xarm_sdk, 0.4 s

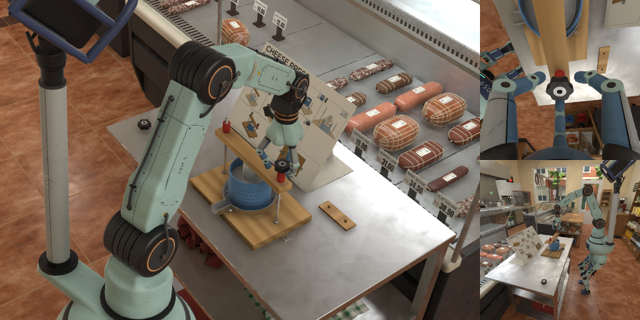R 461 -17 235, -1 -3 -100, 60 -80 2, 53, tips 0 -34 146, 30 17 147, -30 17 147. Base. Camera -681 -740 1388, 61 46 -65, 63 -78 4
arm.set_servo_cartesian([461.0, -17.2, 235.5, 179.0, 1.2, 36.9])
arm.set_gripper_position(317)
arm.move_thumb(0.0, -34.3, 146.0)
arm.move_index(29.8, 17.0, 146.6)
arm.move_middle(-30.1, 17.2, 146.5)
base.move(0.0, 0.0, 0.0)

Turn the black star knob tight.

arm.set_servo_cartesian([461.5, -17.5, 235.5, 180.2, 1.5, 88.0])
arm.set_gripper_position(318)
arm.move_thumb(0.0, -34.9, 146.1)
arm.move_index(29.7, 17.4, 147.0)
arm.move_middle(-29.7, 17.2, 146.5)
